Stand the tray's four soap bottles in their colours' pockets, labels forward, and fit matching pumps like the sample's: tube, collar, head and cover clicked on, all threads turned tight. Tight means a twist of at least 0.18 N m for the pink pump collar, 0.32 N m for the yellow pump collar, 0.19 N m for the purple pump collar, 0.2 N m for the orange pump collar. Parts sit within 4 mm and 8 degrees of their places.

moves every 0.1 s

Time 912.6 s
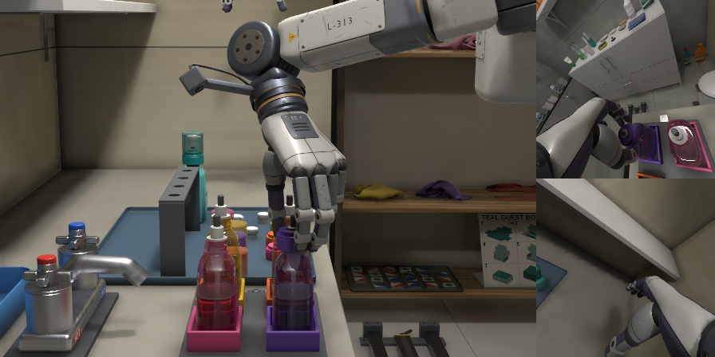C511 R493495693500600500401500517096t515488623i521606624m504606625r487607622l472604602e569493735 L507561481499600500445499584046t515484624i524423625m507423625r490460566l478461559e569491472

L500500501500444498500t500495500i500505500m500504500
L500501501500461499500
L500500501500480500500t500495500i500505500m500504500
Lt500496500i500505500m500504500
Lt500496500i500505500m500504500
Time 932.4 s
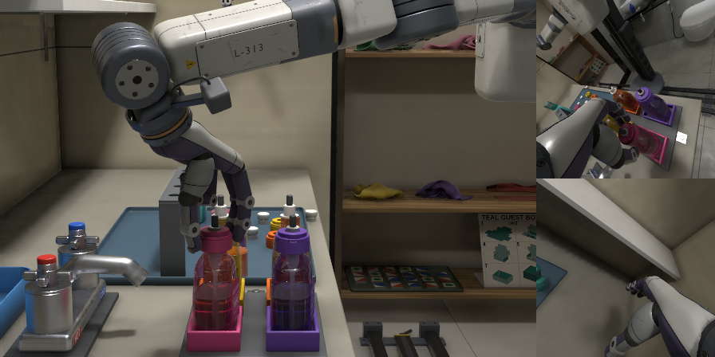C511 R493495693500600500401500517096t515488623i521606624m504606625r487607622l472604602e569493735 L485561481500600499444500417047t515484624i524423625m506423625r490460564l478461556e541496488

L501500500500438501500e555491462
L500499500500437501500r500500502l500500502
L501499500500437501500l500500502
L501499500501437501500
L501500501500438502500
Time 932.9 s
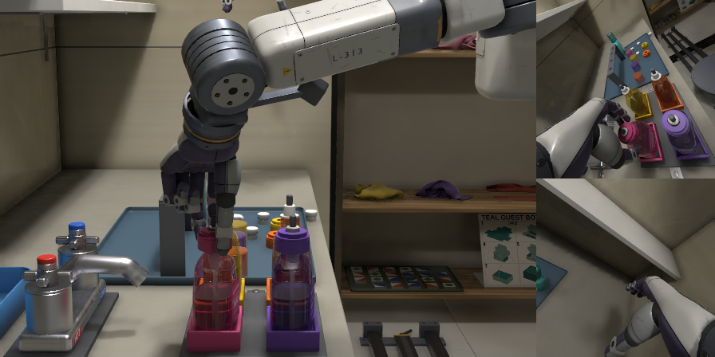C511 R494495693500600500401500517096t515488623i521606624m504606625r487607622l472604602e570492736 L485561481502600499541499409047t515484624i524423625m506423625r490460566l478460559e567492473

L500500501500443502500
L500500501500451501500
L500499501500457501500
L500500501500460501500
L500499501500462501500e515497498
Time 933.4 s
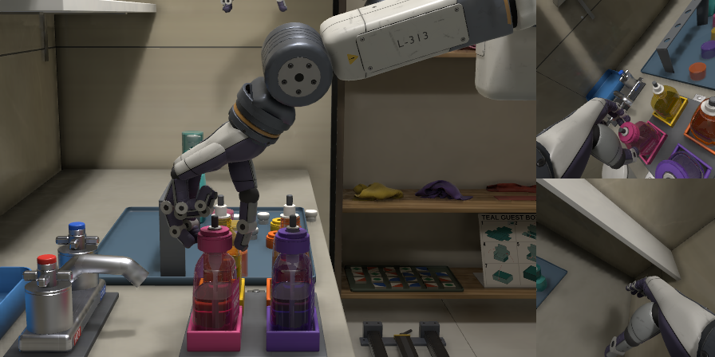C511 R494495693500600500401500517096t515488623i521606624m504606625r487607622l472604602e570492736 L485561481501600499594499466047t515484624i524423625m506423625r490460566l478460559e584487468

L500500501500464501500
L499499501500464501500
L500500500500462500500
L499500500500461500500
L499500500500458500500
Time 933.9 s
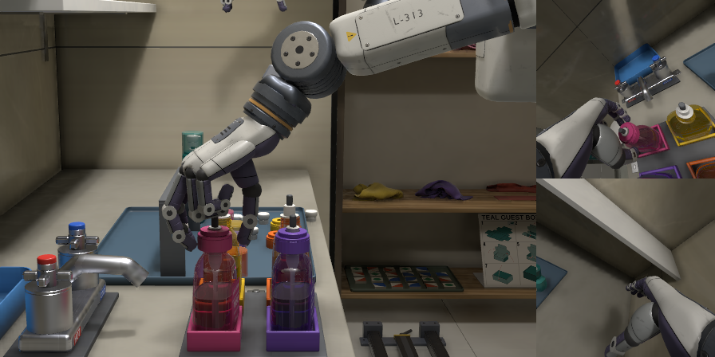C511 R494495693500600500401500517096t515488623i521606624m504606625r487607622l472604602e569493735 L485561481501600500598499518047t515484624i524423625m506423625r490460566l478460559e585487468

L499500500500451501500
L499500499500444501500
L499500499499440500500
L499500500500438499500
L500500501500437499500e446513518
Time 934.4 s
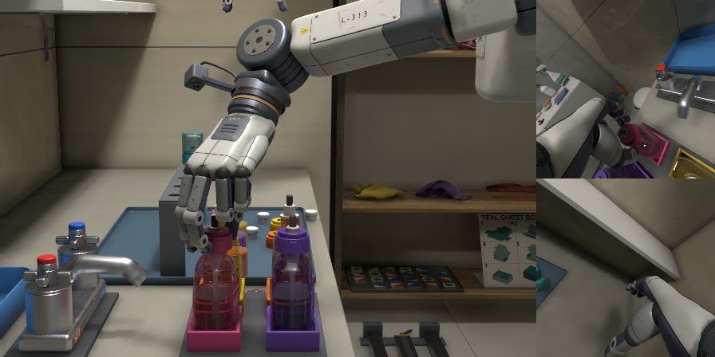C511 R494495693500600500401500517096t515488623i521606624m504606625r487607622l472604602e569493735 L485561481500600500543500590047t515484624i524423625m506423625r490460566l478460559e570492472

L500500501500437499500
L500500500499437499500e449507524
L500501500500437499500
L500500500500437499500
L500500501501438499500
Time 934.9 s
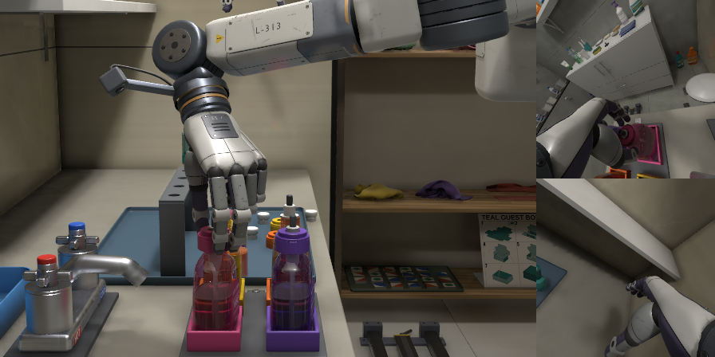C511 R494495693500600500401500517096t515488623i521606624m504606625r487607622l472604602e570493736 L485561481499600500445500584047t515484624i524423625m506423625r490460566l478460559e549497482

L501501501500442499500e471503522
L501500501500450500500t500495500i500505500m500505500e477496517
L500499500499465500500
L500499500500481500500t500495500i500505500m500505500
L500500500500493500500t500496500i500505500m500505500
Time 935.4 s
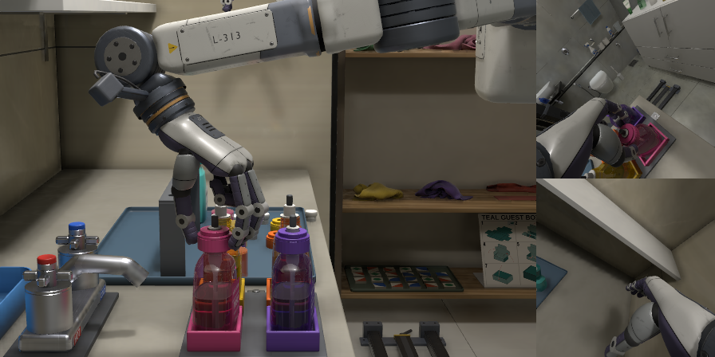C511 R493495693500600500401500517096t515488623i521606624m504606625r487607622l472604602e569493735 L485561481500600500405500530038t515480624i524427625m506427625r490460566l478460559e539497489

Lt500496500i500505500m500505500
Lt500501500i500505500m500505500
Lt501492499i500504499m500503499r500500499
L500501500t502479495i499508498m500508497r500500497l501500498
Lt503468490i498513496m500512495
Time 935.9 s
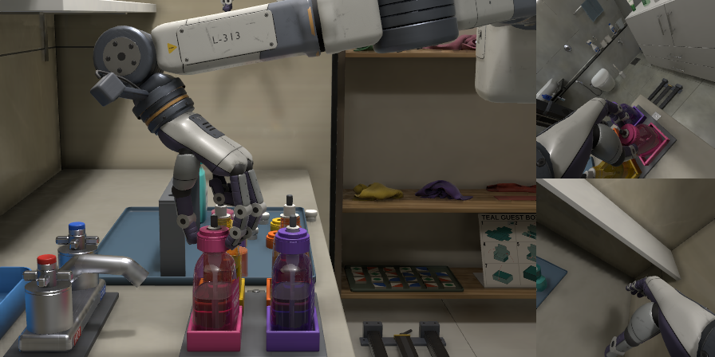C511 R494495693500600500401500517096t515488623i521606624m504606625r487607622l472604602e569493735 L485561481500600500404500527033t515479625i524431626m506431625r490460566l478460559e539497489

Lt503469489i498515495m500514494r500500497l501500497
L500500500500502500500t503468489i498517495m499516494r500500497
L500501500500511500500r500500497l500500498
L500501500500524500500r500500497l500500498
L500502499500538500500r500500497l500500498
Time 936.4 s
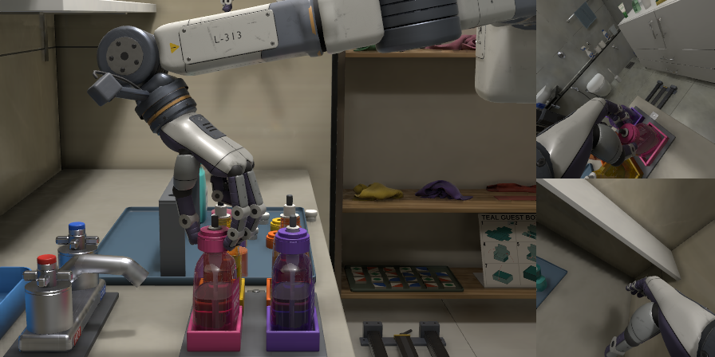C511 R493495693500600500401500517096t515488623i521606624m504606625r487607622l472604602e569493735 L485561481500600500408500539030t516476624i525432625m505432625r490460561l479460555e540497488

L500502499500548500500
L500501499500554500500t502469489r500499497l500499498
L500501499500555500500
L500501500500555500500
L500502500500554500500r500499499l500499498
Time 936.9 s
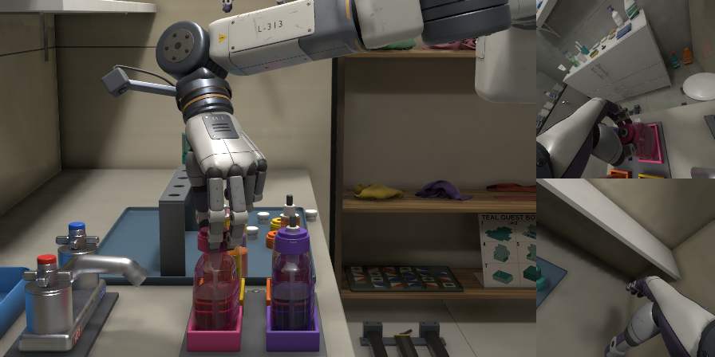C511 R494495693500600500401500517096t515488623i521606624m504606625r487607622l472604602e569493735 L485561481500600500467500594030t515477624i525432625m505432625r490459557l478459552e553494479

L500502500500555499500
L500501500500555499500
L500501499500555500500r499498499
L500502499501555500500
L501502500501554500500
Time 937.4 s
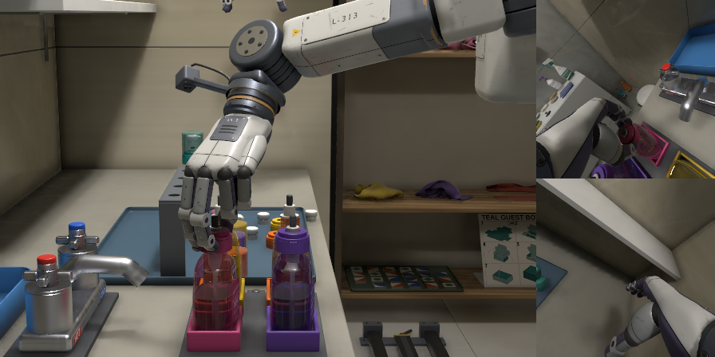C511 R494495693500600500401500517096t515488623i521606624m504606625r487607622l472604602e569493735 L485561481501600500553500585030t515476624i525432625m505432625r490457556l478458551e572491471

L501502500501555500500
L501502500501555500500
L501502500501555500500
L500502500503552501500
L500502501508545501500
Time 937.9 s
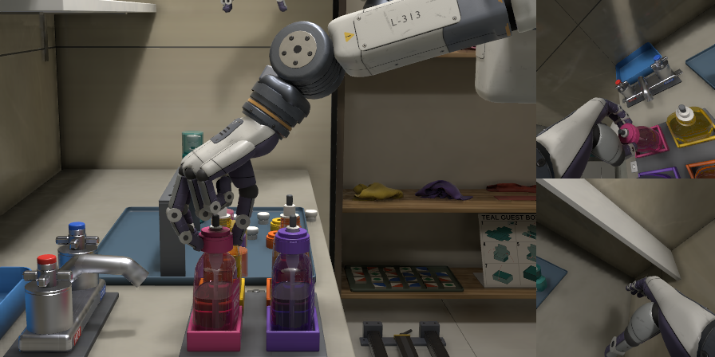C511 R494495693500600500401500517096t515488623i521606624m504606625r487607622l472604602e569493735 L485561482501600500599499513030t515476624i525432625m505431625r490457556l478458551e586488468

L500501502510541499500
L500502502507545498500
L500503500500557500500
L500503498495567504500
L500503498496568505500
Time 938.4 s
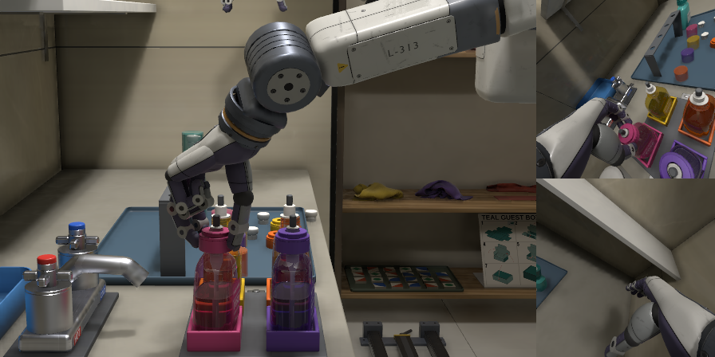C511 R494495693500600500401500517096t515488623i521606624m504606625r487607622l472604602e569493735 L485561481503600502577499436030t515476624i525432625m505432625r490457556l478458551e578490470

L500502499499562503500
L500502499500557500500
L500502499500556499500
L499502500500555499500
L500502500500554498500
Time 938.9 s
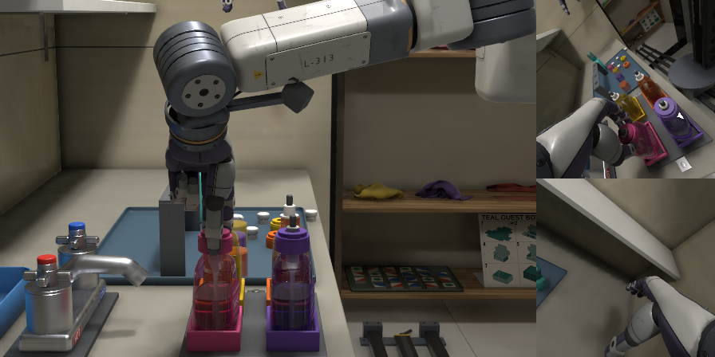C511 R494495693500600500401500517096t515488623i521606624m504606625r487607622l472604602e569493735 L485561481499600499500499400030t515476624i525432625m505432625r490457556l478458551e554496479

L500501501500551498500
L500501501500547498500
L500501501500542499500
L501501500500539499500t497469489i497517495m501513495
L501501499500538499500t493469489
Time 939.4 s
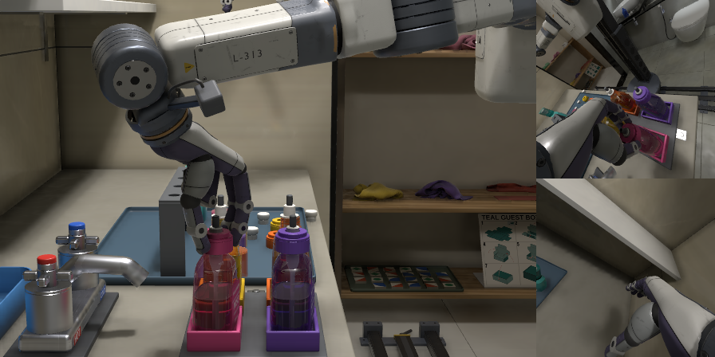C511 R493495693500600500401500517096t515488623i521606624m504606625r487607622l472604602e569493735 L484561481499600500431499428029t523477624i524431625m505434625r490457556l478458551e539499490

L501501499500532498500t490469489
L500501499500499500500t487469489m501511496
hold
Lt483469489m501510496
L500501500
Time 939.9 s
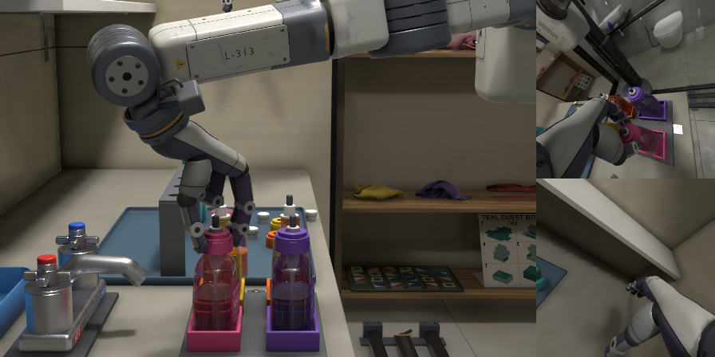C511 R494495693500600500401500517096t515488623i521606624m504606625r487607622l472604602e569493735 L485561481498600500420499440029t522476624i522431625m505433625r490457556l478458551e538499491

hold
Lt491471490i500516495
Lt493487497i500507498m501505498
Lt500501500i500499500m500499500
Lt499502500i499497500m500497500
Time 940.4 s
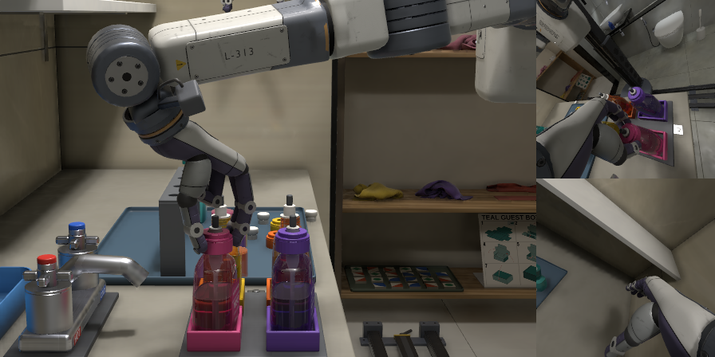C511 R494495693500600500401500517096t515488623i521606624m504606625r487607622l472604602e569493735 L485561481499600500420499440032t524478624i522430625m506432625r490457556l478458551e538499491

Lt499504500i499496500m500496500
Lt496506500i500493500m500493500r500501502l500501501
Lt494505500i501496500m500494500r500502506l501502505
Lt494502500i502499500r500501505l500501504
L500499500t496502500i501499500m501497500l500500504
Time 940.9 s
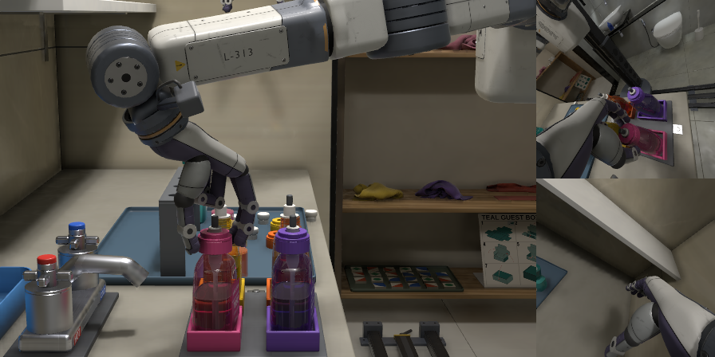C511 R494495693500600500401500517096t515488623i521606624m504606625r487607622l472604602e569493735 L485562481499600500420499440045t518483624i523424625m506424625r490459561l478460554e538499491

L500493500t498502500i501497500m501496500r500500502l501501504
L500484500r500500502l501501504
L501473503500495500500t499501500r500500502
L502465507500489500500r500500502e513483487
L505467519500480500500r500500502
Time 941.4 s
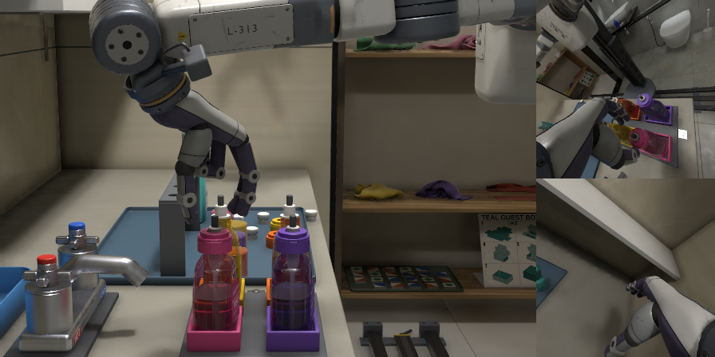C511 R493495693500600500401500517096t515488623i521606624m504606625r487607622l472604602e569493735 L485553482499600500423499436050t515485624i524421625m507420625r490459564l479461559e540495489

L507474534500472500500
L510488551500460500500r500501501
L512499562500449500500
L514508567501441500500r500501501e559495470
L514512566501438501500
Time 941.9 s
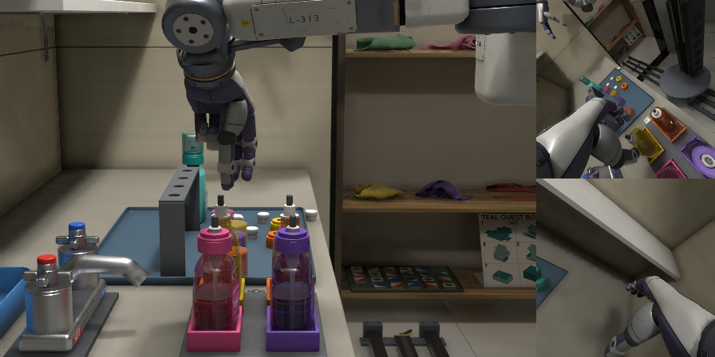C511 R493495693500600500401500517096t515488623i521606624m504606625r487607622l472604602e569493735 L490548508500600497490497401050t515485624i524421625m507420625r490460566l479461559e560493475

L512514557502442501500
L509514547502450501500
L507513539501456501500
L506512535501460501500
L506511532501464501500
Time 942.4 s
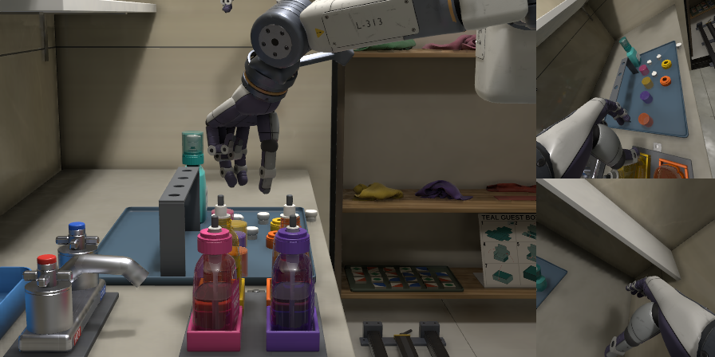C511 R493495693500600500401500517096t515488623i521606624m504606625r487607622l472604602e569493735 L494554529501600498562498421050t515485624i524421625m507420625r490460566l479461559e576490470

L506510530501467501500
L505510529500468501500
L505510529500468500500
L505510529501467500500
L504510529501467501500
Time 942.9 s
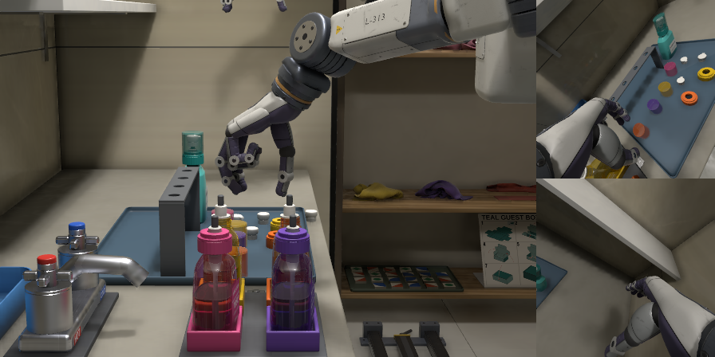C511 R494495693500600500401500517096t515488623i521606624m504606625r487607622l472604602e569493735 L497559541502600499590498457050t515485624i524421625m507420625r490460566l479461559e573492471

L505511530500466501500
L505513536500461501500
L507516544500454501500e429530538
L508519551500450501500e418539557
L509523556500448501500e417546577
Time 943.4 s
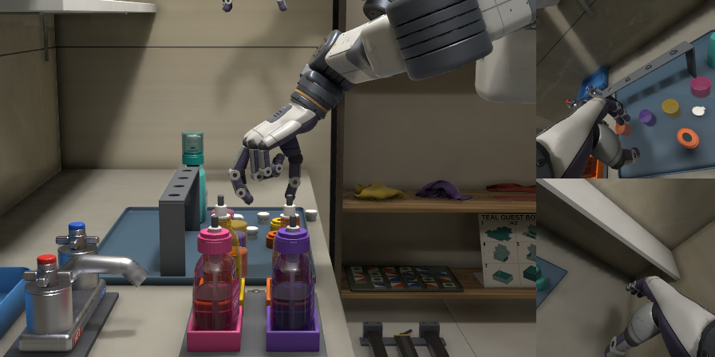C511 R494495693500600500401500517096t515488623i521606624m504606625r487607622l472604602e569493735 L501566562501600500595499530050t515485624i524421625m507420625r490460566l479461559e546503485

L511526557499449500500e429549589
L511528554499455500500e445538586
L510529545499465499500e461521574
L506527528499478500500e476507548
L503522513500488500500e489503526
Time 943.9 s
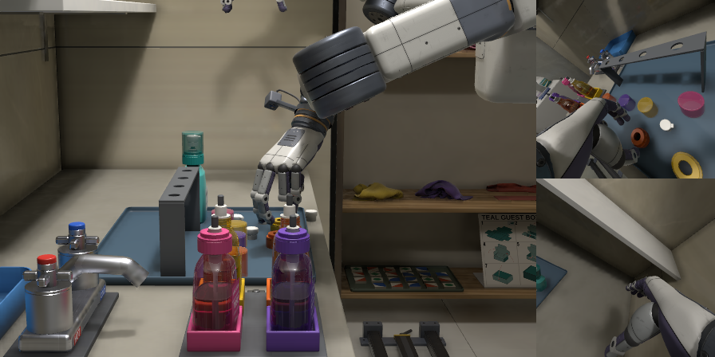C511 R493495694500600500401500517096t515488623i521606624m504606625r487607622l472604602e569493735 L505579582500600499563500578050t515485624i524421625m507420625r490460566l479461559e522518520

L501514503500495500500e498504507
Le500502502
L500501499
hold
hold
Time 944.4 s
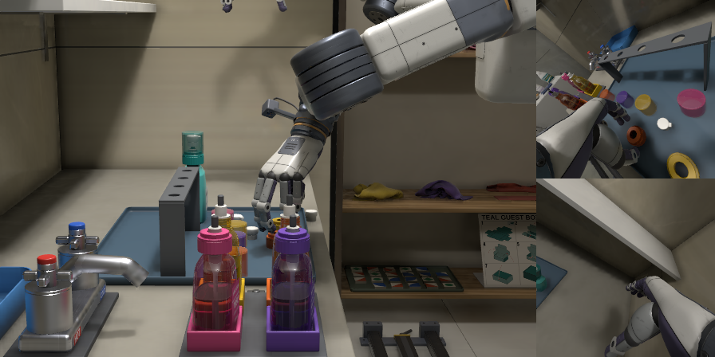C511 R494495693500600500401500517096t515488623i521606624m504606625r487607622l472604602e569493735 L505581582500600500561500579050t515485624i524421625m507420625r490460566l479461559e522519522

hold
hold
L499506500
L498513499t500495500i500505500m500505500
L499519499
L499519499t500495500i500505500m500505500
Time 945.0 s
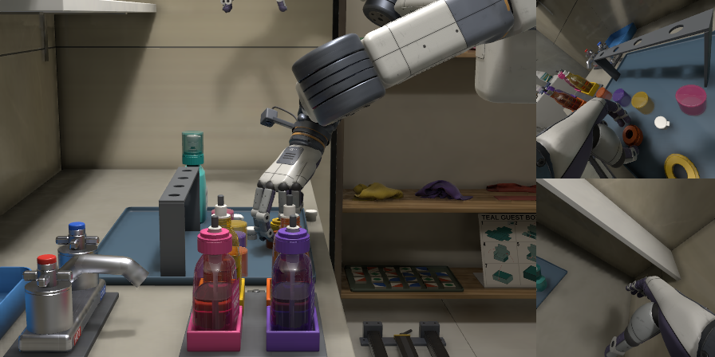C511 R493495693500600500401500517096t515488623i521606624m504606625r487607622l472604602e569493735 L505586582500600500561500579042t515481624i524425625m507425625r490460566l479461559e522520522

L500513500t500496500i500505500m500505500
Lt500496500i500505500m500505500
Lt500496500i500505500m500505500
Lt500501500i500501500m500505500
Lm500502500
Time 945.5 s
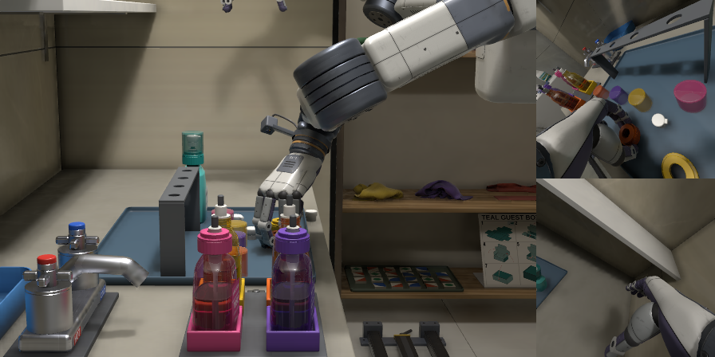C511 R494495693500600500401500517096t515488623i521606624m504606625r487607622l472604602e569493735 L505589582500600500561500579034t515479625i524430626m507431625r490460566l479461559e523522522

Lt501487497i499506498m500504498r500500499
Lt502474493i499512497m499508496r500500497l500500497
L500495499t501479495i499510498m499507497l501500497
L500487497t502478494i499512497m500509497r500500497
L500477487500497500500t502478494m500509497r500500497l501499498
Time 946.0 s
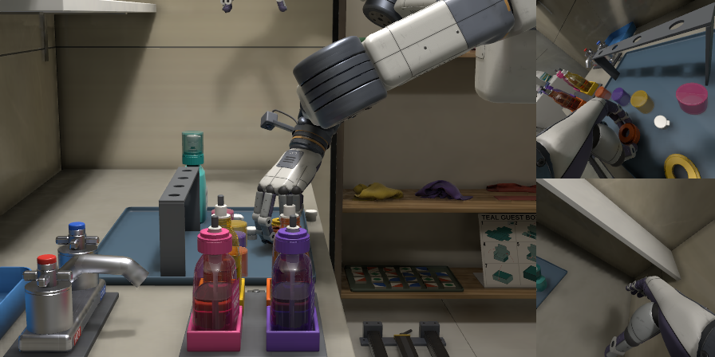C511 R493495693500600500401500517096t515488623i521606624m504606625r487607622l472604602e569493735 L505587582500600500561500579031t515477624i524430625m506431625r490460563l479461556e523521522

L501468472500492500500t502477494l501499498e502476476
L502463457500485500500i498513497m499510497r500500497l500500498e502459467
L502460447500479500500t503475493l500500498e506451462
L502462442500474500500t503472491i498515496m500512496r500499497l500500498e511447461
L502463439500470499500t504470490i498517495m500513495l500499498e518449460
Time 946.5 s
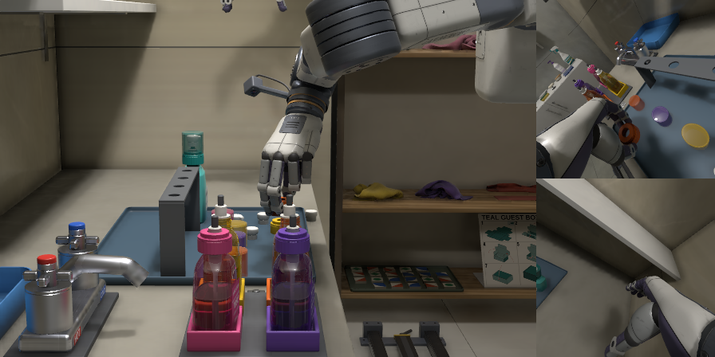C511 R493495693500600500401500517096t515488623i521606624m504606625r487607622l472604602e569493735 L505569560500600500535500593031t515476624i524431625m506432625r490460558l479460553e525504507

L502464438500468499500r500499498e523451462
Re500498500 L502464437500467499500r500499498l500499499e529458462
L502465437499467500500l500499499e533463465
L502466437499468500500e537475466
L502467438499471499500i497517495r500498499e539486468
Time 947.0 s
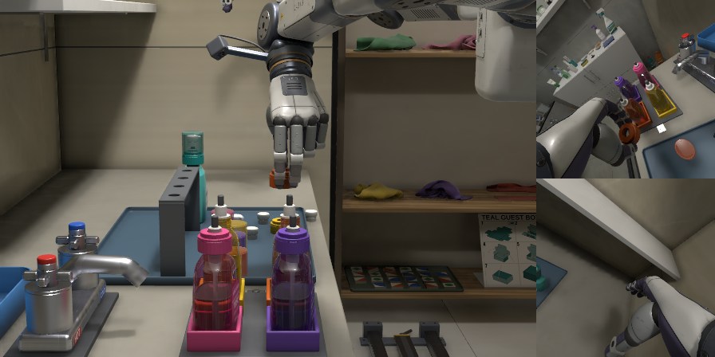C511 R494495693500600500401500517096t515488623i521606624m504606625r487607622l472604602e570493736 L506552530500600500484500599030t515476624i525431625m506432625r490459556l478458551e539485489

L502469439500476499500e542490469
L502476445500482500500e536490477
L502486456500489500500e529493483
L501498471499494500500e516499491
L500508485e507502496
